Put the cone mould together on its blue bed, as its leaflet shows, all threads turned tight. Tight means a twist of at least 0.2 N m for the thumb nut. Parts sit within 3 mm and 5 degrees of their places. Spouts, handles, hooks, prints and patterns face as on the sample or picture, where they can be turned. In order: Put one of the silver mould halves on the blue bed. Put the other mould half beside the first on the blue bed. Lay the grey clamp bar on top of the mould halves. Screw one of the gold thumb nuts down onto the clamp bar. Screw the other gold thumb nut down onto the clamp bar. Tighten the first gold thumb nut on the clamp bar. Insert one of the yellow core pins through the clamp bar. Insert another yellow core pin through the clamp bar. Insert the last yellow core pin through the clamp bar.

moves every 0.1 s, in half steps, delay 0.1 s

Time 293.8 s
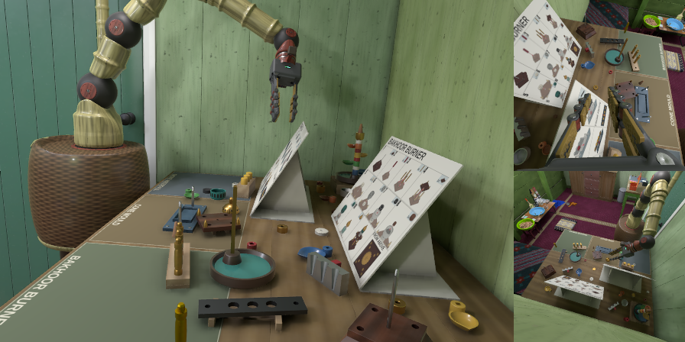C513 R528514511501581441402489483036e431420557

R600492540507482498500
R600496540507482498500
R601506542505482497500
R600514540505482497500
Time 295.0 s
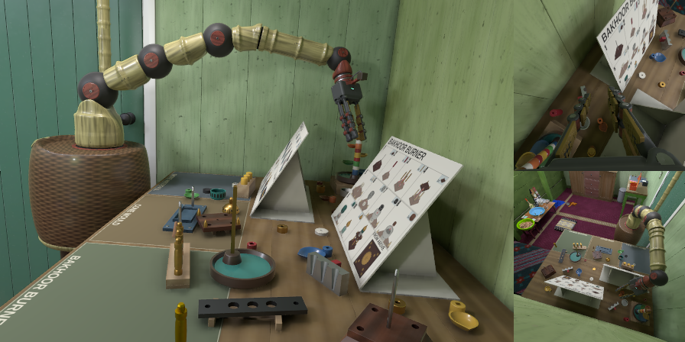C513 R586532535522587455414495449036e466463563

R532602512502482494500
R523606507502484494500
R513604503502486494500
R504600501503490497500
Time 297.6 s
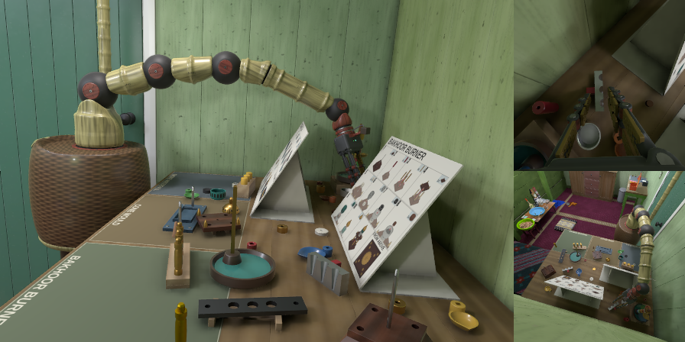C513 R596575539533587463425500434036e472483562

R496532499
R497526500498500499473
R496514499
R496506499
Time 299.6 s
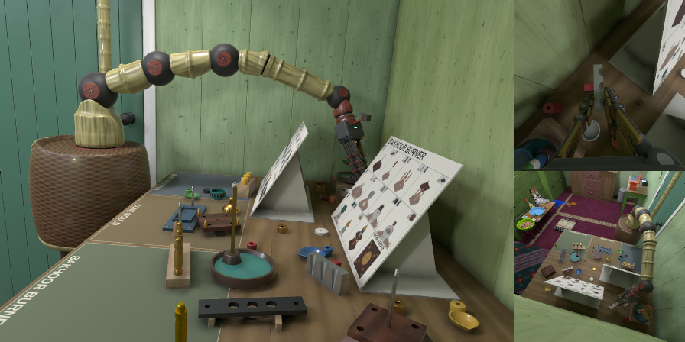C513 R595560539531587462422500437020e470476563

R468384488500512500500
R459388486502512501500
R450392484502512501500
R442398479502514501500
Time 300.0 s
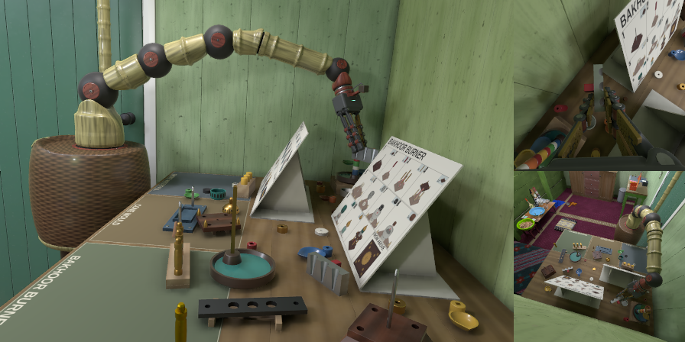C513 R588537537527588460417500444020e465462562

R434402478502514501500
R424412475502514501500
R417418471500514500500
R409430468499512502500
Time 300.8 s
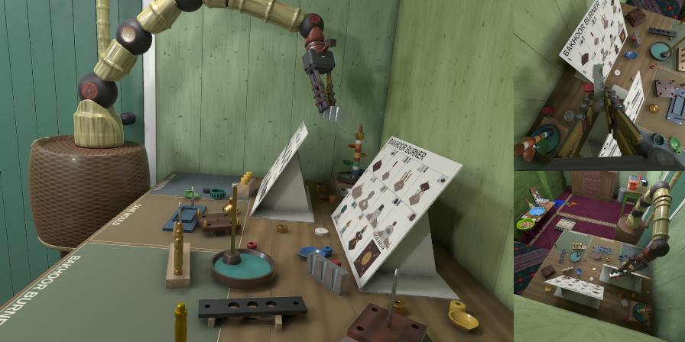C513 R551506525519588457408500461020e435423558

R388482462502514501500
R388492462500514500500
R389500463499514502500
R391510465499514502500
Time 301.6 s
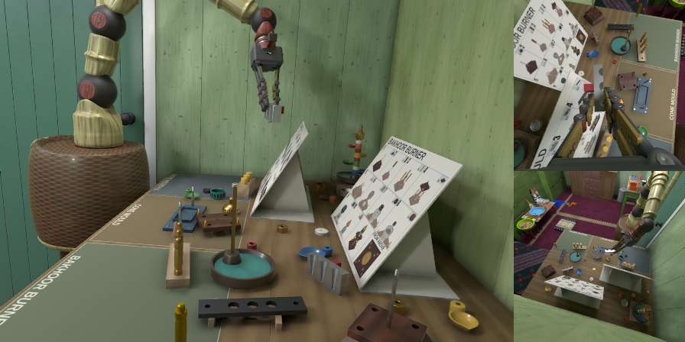C513 R509509512512588454403501477020e407407555

R401542468499514502500
R402548470497512503500
R404552471499512502500
R410558473499514502500
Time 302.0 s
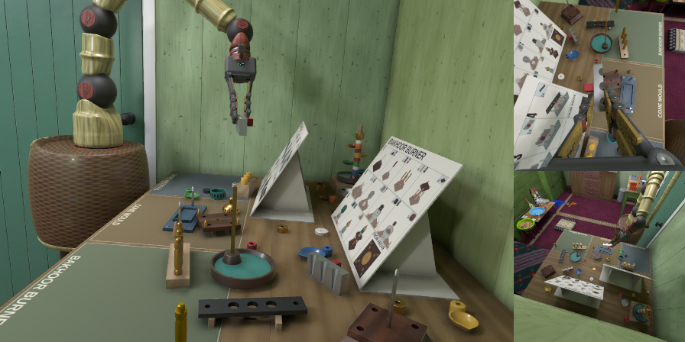C513 R486521504506588453401500487020e394404554

R414564474497514500500
R420572477497512500500
R426578479497512500500
R435584481497512500500
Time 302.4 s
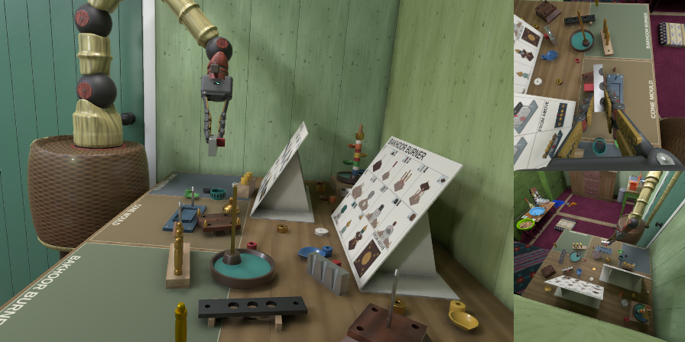C513 R471535499502587451400500495020e393405553

R443590483497512500500
R455592488497510500500
R468588491497508500500
R481570497
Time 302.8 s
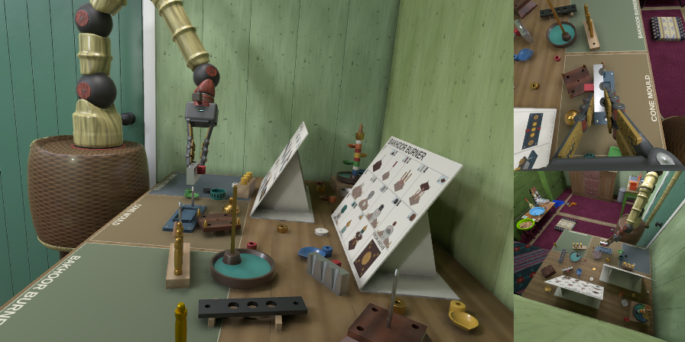C513 R460557496498586450400500504020e402413548

R492550501
R497524500
R499506502
hold
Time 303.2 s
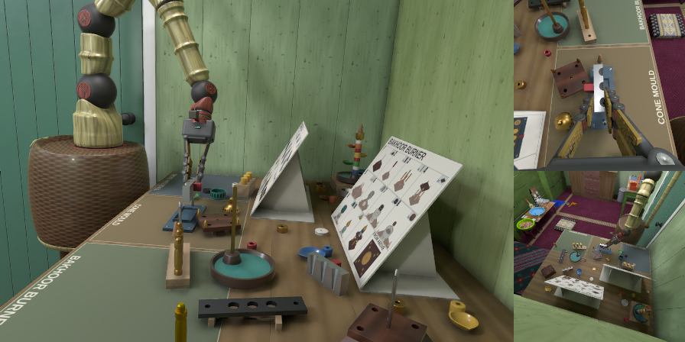C513 R459565495498586450400500504020e407416546

hold
hold
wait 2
R500496503
hold
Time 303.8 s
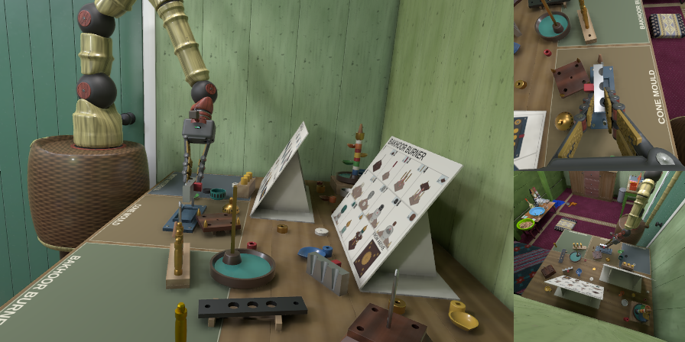C513 R459565496498586450400500504020e407417547

hold
hold
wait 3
R497500500
R497504500
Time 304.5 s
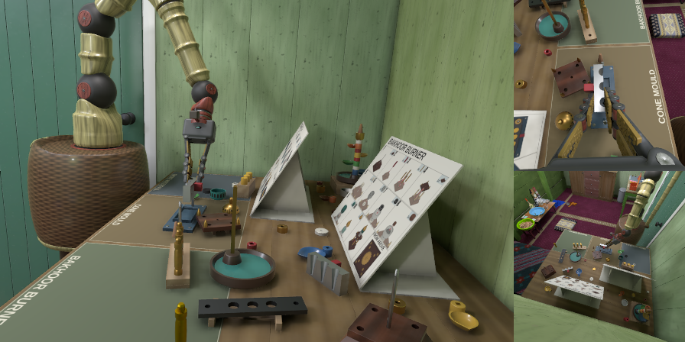C513 R459565496498586450400500504020e407417547

R499514502
R499522502
R497526500
R499522502
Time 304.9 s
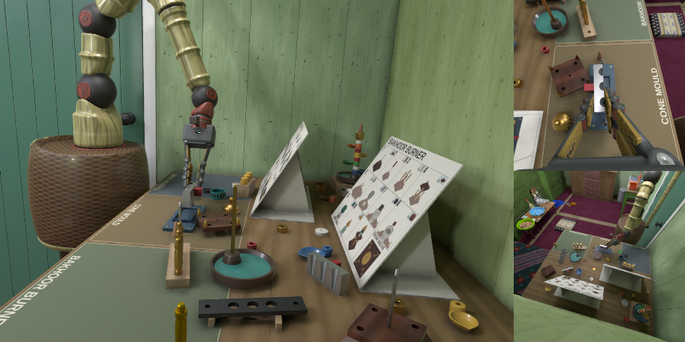C513 R459569496497586450400499504020e410419546

R499522502
R496522502
R497520500500500500500
R497518500
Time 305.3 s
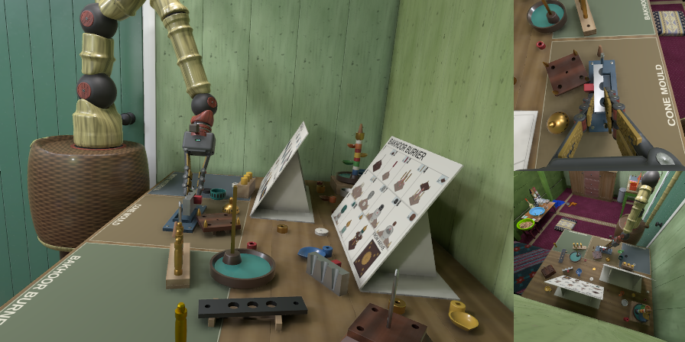C513 R459575496498586450400500504020e413422545

R499516502
R499512502
R499506502
R497502500
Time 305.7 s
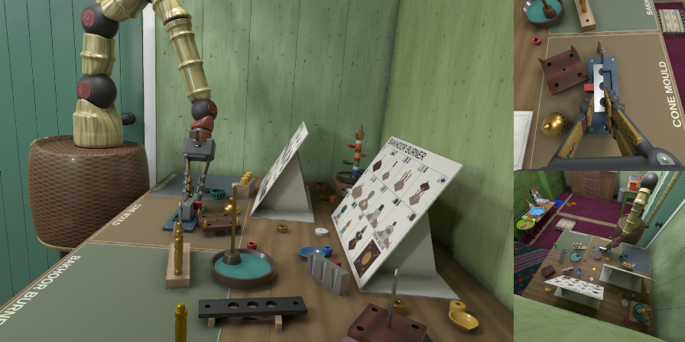C513 R459579496497587450400500505020e416425544

hold
hold
R499498502500500500510
R499498502500500500508
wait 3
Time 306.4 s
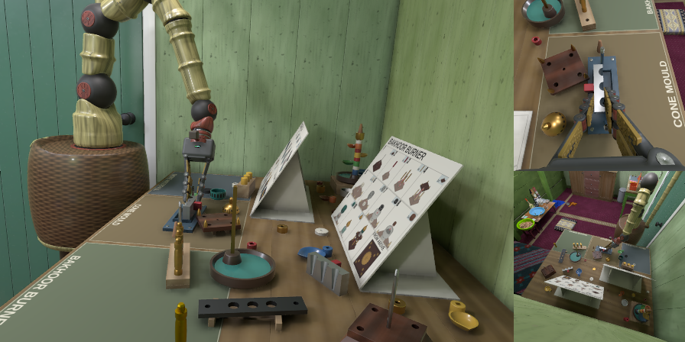C513 R459579496498586450400500504020e416426544

hold
R498498499
hold
hold
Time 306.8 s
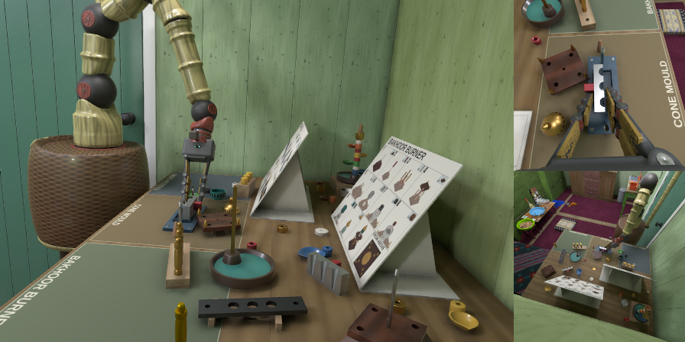C513 R459579496498586450400500504028e416426544

hold
R497490500
R499478502
R499454502
R497434500
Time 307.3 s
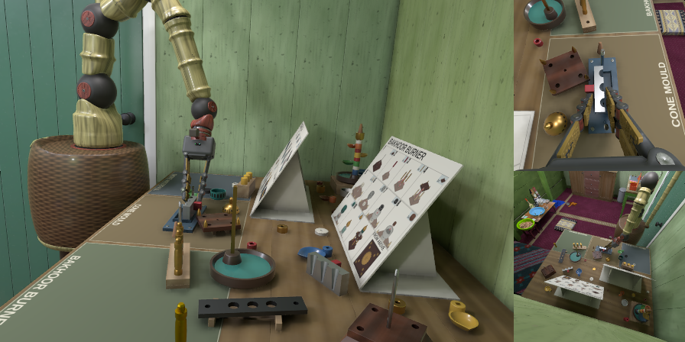C513 R459577496498586450400500504028e415425544

R497422500
R497426500
R500446500
R498470499
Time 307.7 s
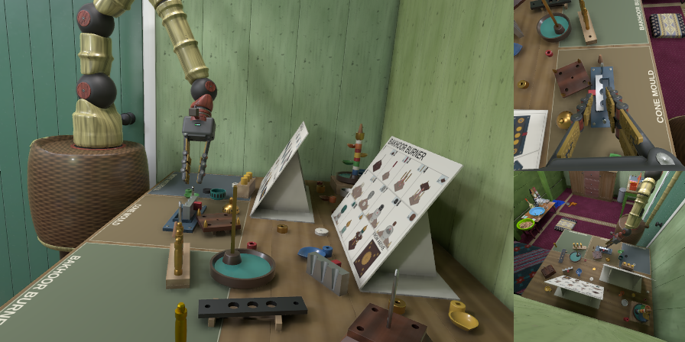C513 R459562496498586450400500504028e406415547

R498486499
hold
hold
hold
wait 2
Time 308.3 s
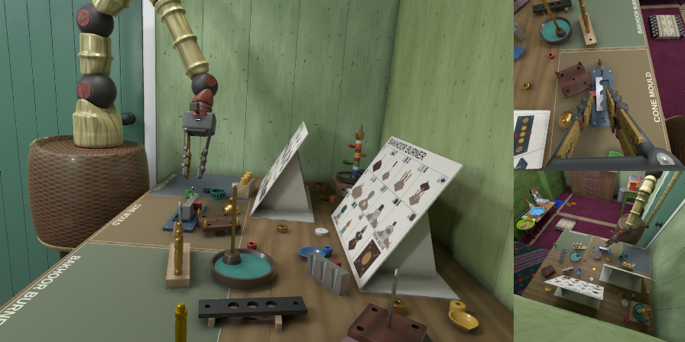C513 R459559496498586450400500504028e404414548

B500496500
Re521496494 B499490500
B499483500
Re521496494 B499476500
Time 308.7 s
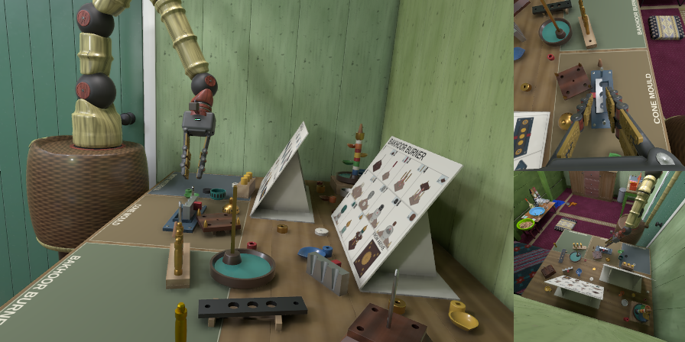C513 R459559494497586450400500504028e404413546

B498469500
B497463500
R498498499 B497457500
B497451500
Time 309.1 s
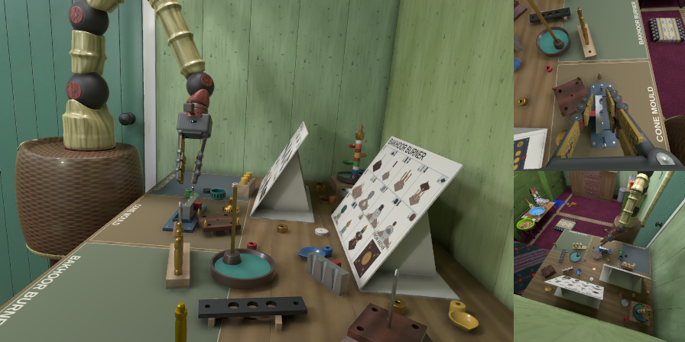C513 R457559477498586450400500504028e403413528

B497446500
B496442500
B496438500
B496435501
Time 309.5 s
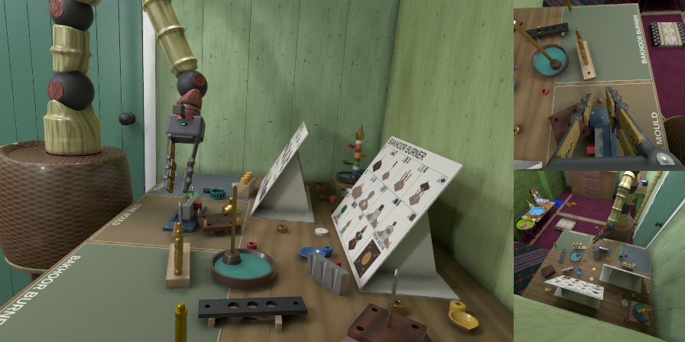C513 R455560456497586450400500504028e402413511

B496433501
B495432500
B495431500
B495431500
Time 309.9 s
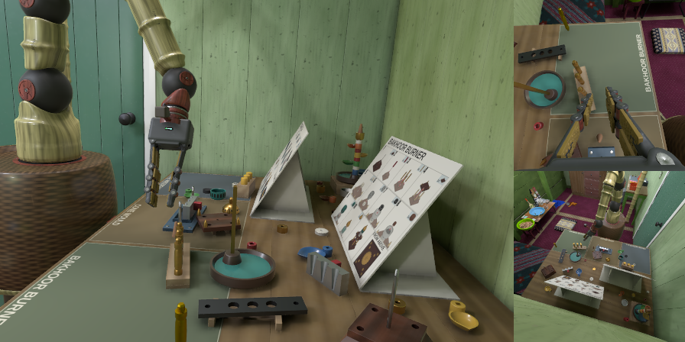C513 R453560428498586450400500504028e399413483

B495431500
B496433500
B496436500
B496439500
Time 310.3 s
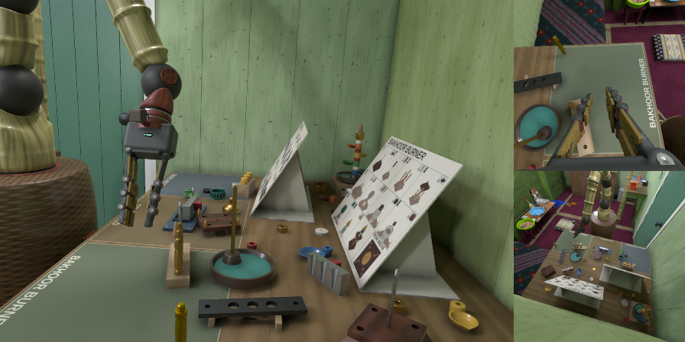C513 R450559399498587450400500504028e396413454

B496442500
B496447500
B497452500
B497457500
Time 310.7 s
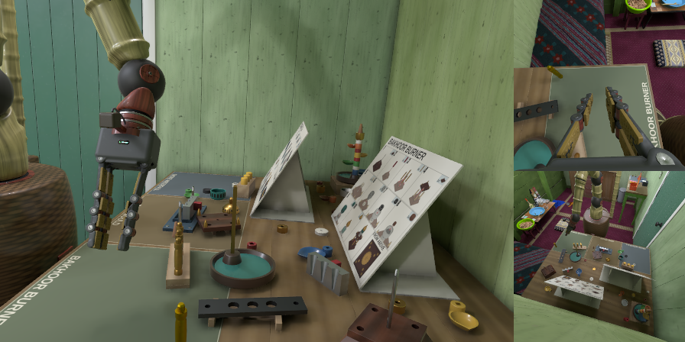C513 R447560373498587450400500504028e393413424

B498463500
B498470500
B499477500
B499484501
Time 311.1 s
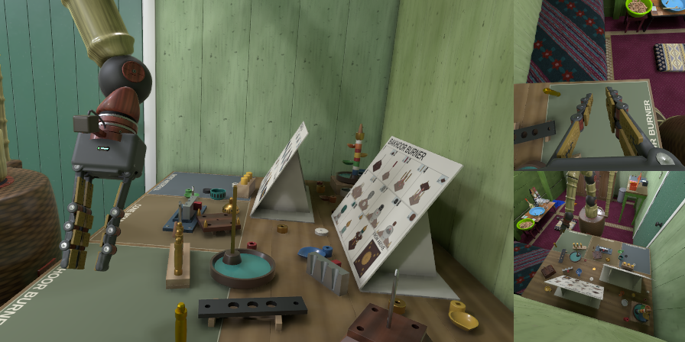C513 R446560359498587450400500504028e392413411

B499491501
hold
hold
hold
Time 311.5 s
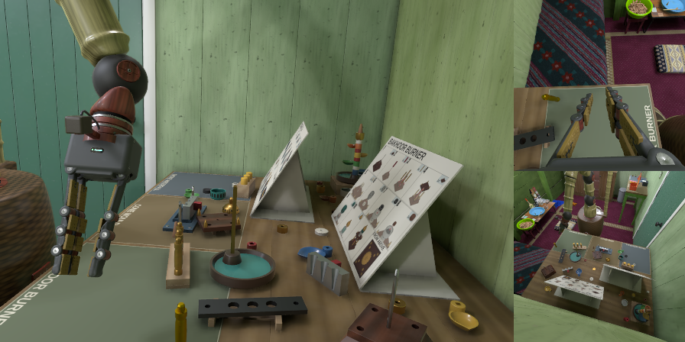C513 R446559358498586450400500504028e391413409

hold
hold
R500496500500500500540
R506494505500500500540
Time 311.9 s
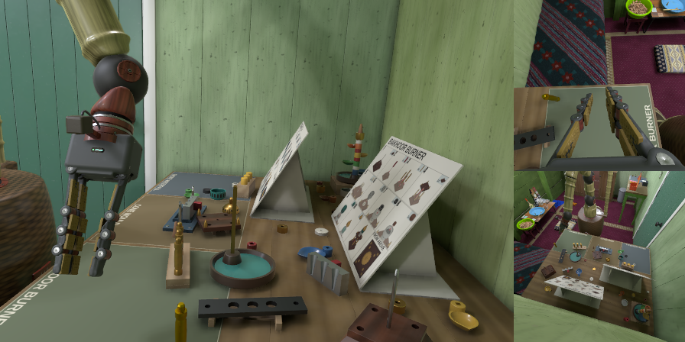C513 R446559358498586450400500504028e392413409

R522486514501502498540
R539480522504506495540
R560472535506514492540
R576464544512520489540
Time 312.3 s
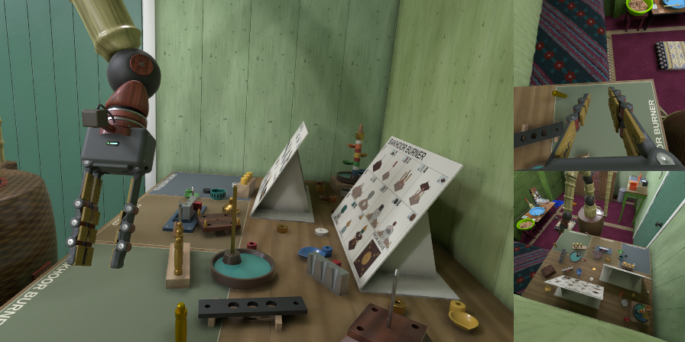C513 R454556362498588452400502509047e394412411

R588460548516524487540
R592458549517526486540
R591458551516528487540
R591460551516528487540
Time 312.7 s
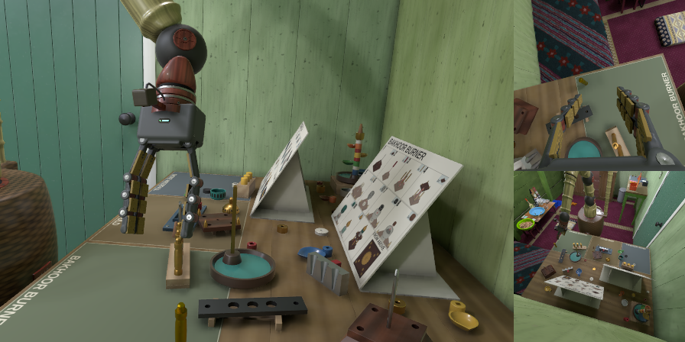C513 R473548373498593462405509528083e399412412

R593460551516528487534
R593460551516528487500
R592460552516528490500
R592462549516528490500
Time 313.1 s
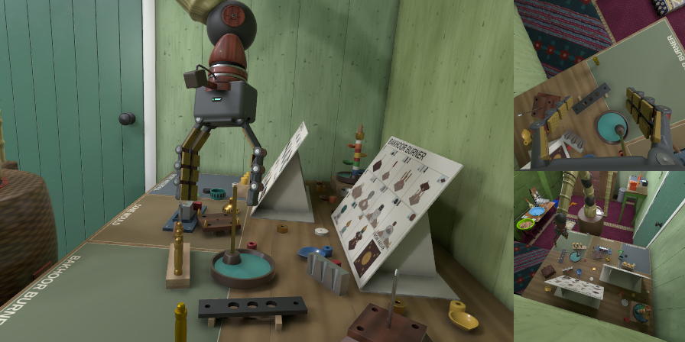C513 R493540384498596473413512549117e407416414

R593464551516530490500
R593464551518530491500
R593464551516528493500
R592466549516528493500
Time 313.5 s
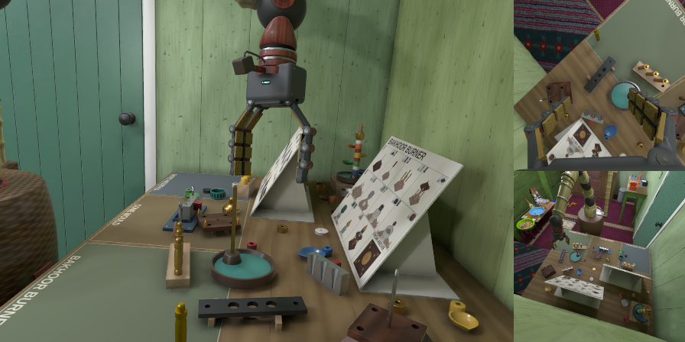C513 R511534394499599484425510565117e415420414

R593470551516530493500
R593472551517530496500
R589482547514526496500
R577492539511520496500
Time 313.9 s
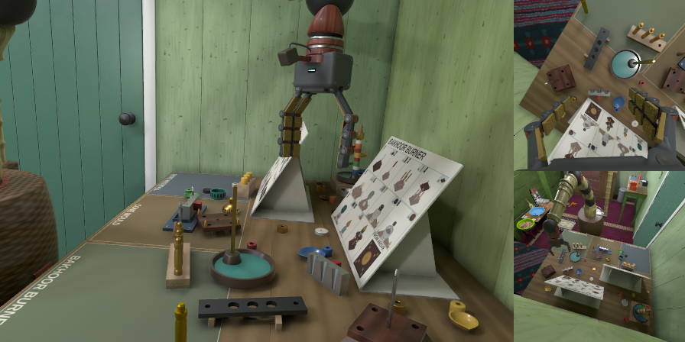C513 R531528405499600495441503581117e428430415

R550506527507512498500
R527514515504504498500
R507512504
R498502499
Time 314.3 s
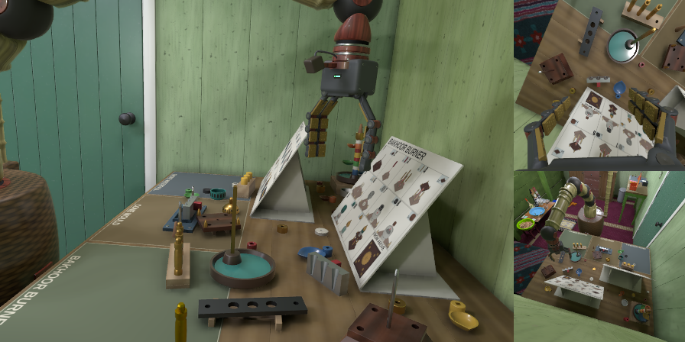C513 R541530411499600500447500585117e437440416

hold
R497498497
hold
hold
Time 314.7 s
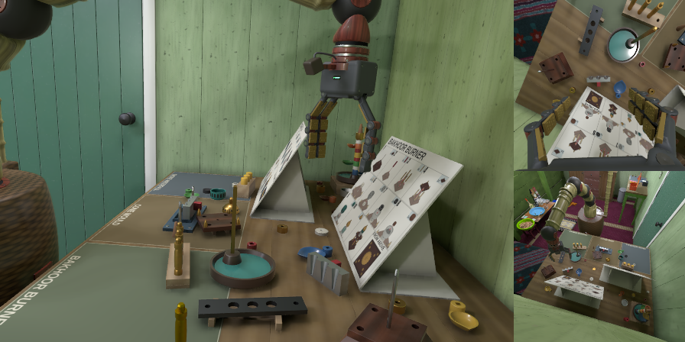C513 R541530411500600500447500585117e438440416

hold
hold
R494496498
hold
R495496496
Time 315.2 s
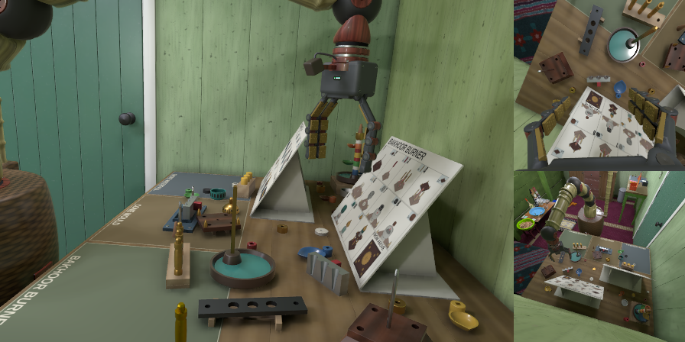C513 R541530411500600500447500585117e437440416

hold
hold
hold
R497500500
R497508500e511524499
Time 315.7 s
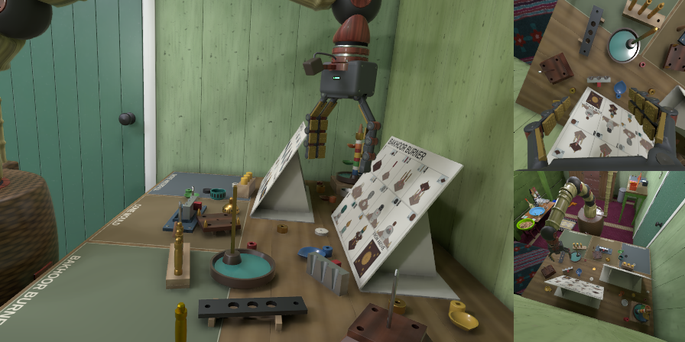C513 R541530410500600500447500585117e437440416

R496520499e511538499
R497532497e511550499
R497542497e513554500
R498542499e513554500
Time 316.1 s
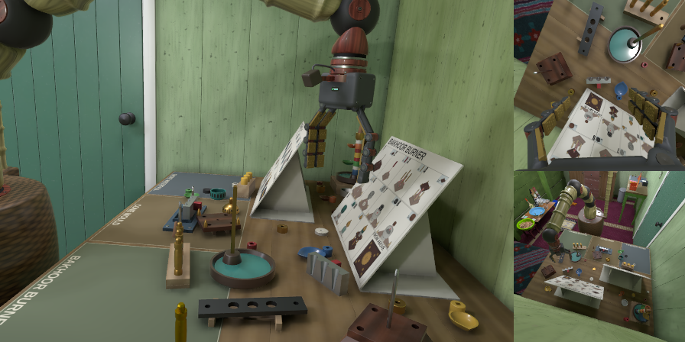C513 R541536410500600500447500585117e437444416

R497538500e511552499
R497532500e510550501
R496530499e510550501
R497534497e511552499
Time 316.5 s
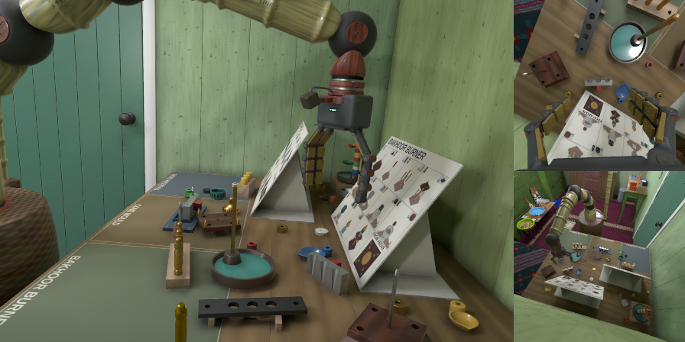C513 R541546410500600500447500585117e438454416

R497532497e511552499
R498534499e511552499
R498530499e510550501
R497530500e511550499
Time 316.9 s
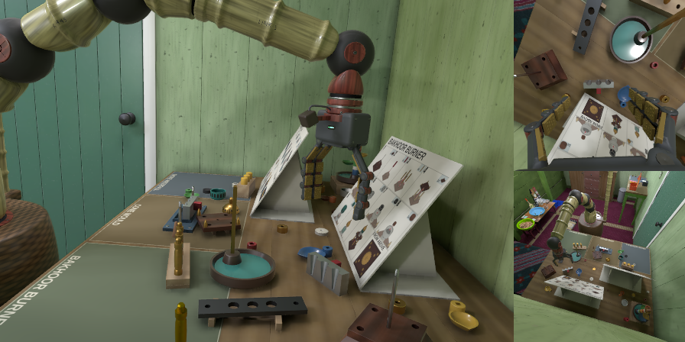C513 R541554410500600500447500585117e438462416

R496530499e510550501
R496536499e511552499
R497534497e511552499
R498532499e511552499
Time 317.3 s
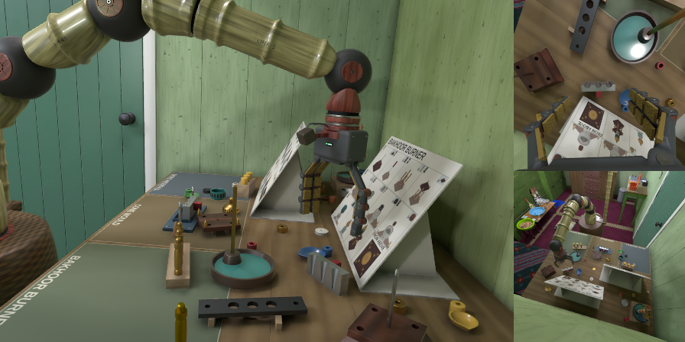C513 R541561410500600500447500585117e438468416

R498534499e511552499
R498534499e511550499
R498530499e510548501
R498528499e508546499
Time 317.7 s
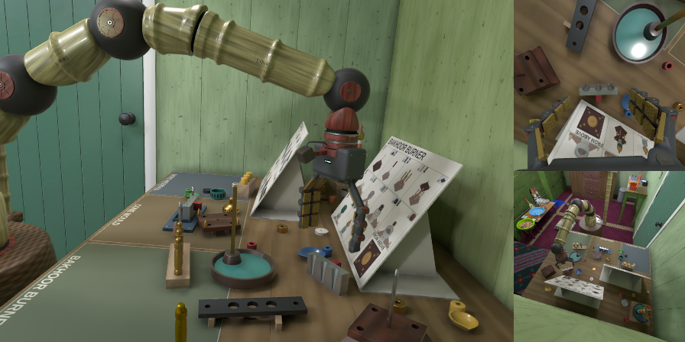C513 R541569410500600500447500585117e438478416

R496528499e508546499
R496520499e508546499
Re507536498
hold
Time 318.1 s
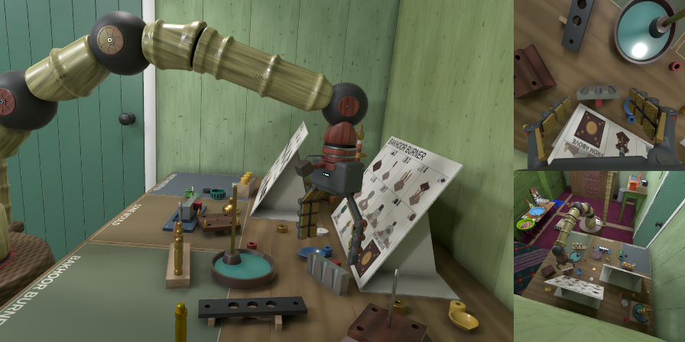C513 R541574410500600500447500585117e438483416

R498494499
hold
hold
hold
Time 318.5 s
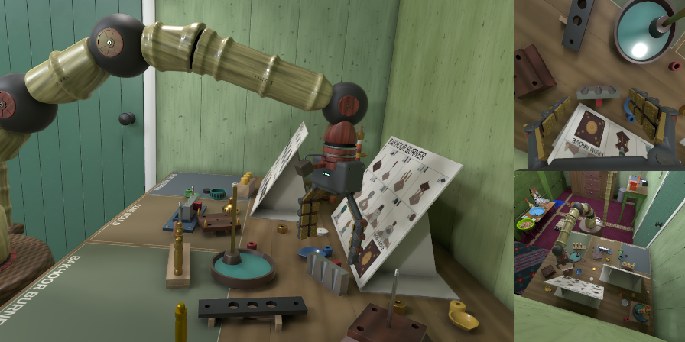C513 R541574410500600500447500585117e437484416

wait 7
R498498499
hold
hold
hold
R498502499
R498510499
R498526499500502500500
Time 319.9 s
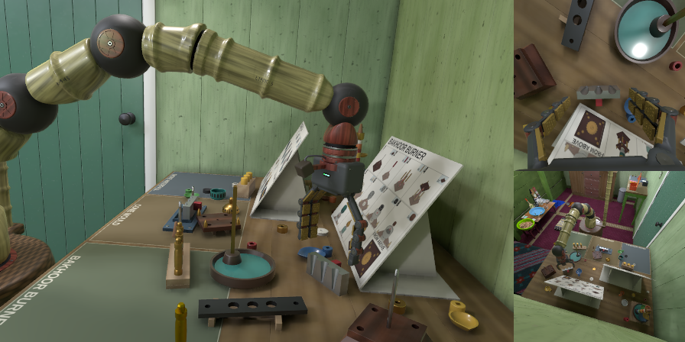C513 R541574410500600500447500585117e438484416

R500540497
R500544497501502498500
R498536499501502498472
R498520499
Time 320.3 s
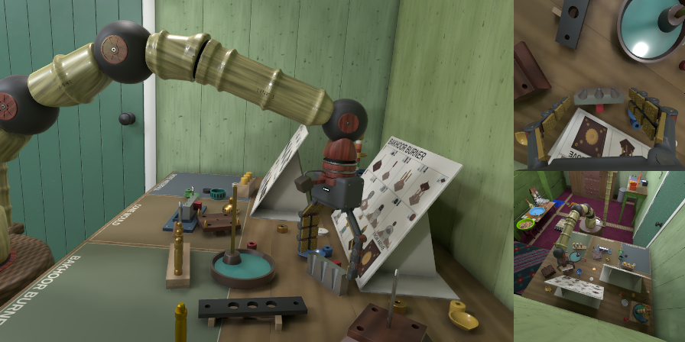C513 R542582410500600500448500585117e439487416

R497510500
hold
hold
hold
